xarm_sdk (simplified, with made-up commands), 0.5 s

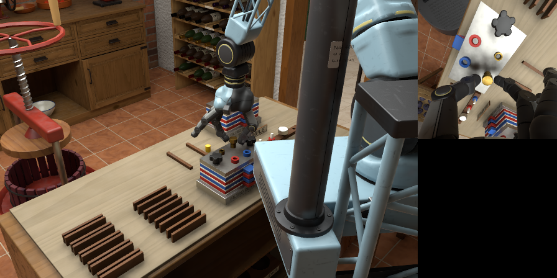R 567 210 161, 0 0 -100, 43 91 0, 27, tips 0 -26 175, 30 117 163, 0 24 178, -30 120 161. Base. Camera -529 393 810, 86 -8 -51, -10 -99 -1
arm.set_servo_cartesian([567.0, 209.7, 160.6, -180.0, 0.0, 154.8])
arm.set_gripper_position(151)
arm.move_thumb(0.0, -26.3, 175.4)
arm.move_index(30.3, 117.0, 162.9)
arm.move_middle(0.0, 24.1, 177.9)
arm.move_ring(-30.3, 119.5, 161.2)
base.move(0.0, 0.0, 0.0)

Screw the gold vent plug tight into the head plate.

arm.set_servo_cartesian([566.6, 210.7, 160.6, -180.0, 0.1, 154.6])
arm.set_gripper_position(106)
arm.move_thumb(0.0, -22.5, 175.4)
arm.move_index(30.3, 124.9, 157.0)
arm.move_middle(0.0, 19.6, 177.9)
arm.move_ring(-30.3, 124.6, 156.8)
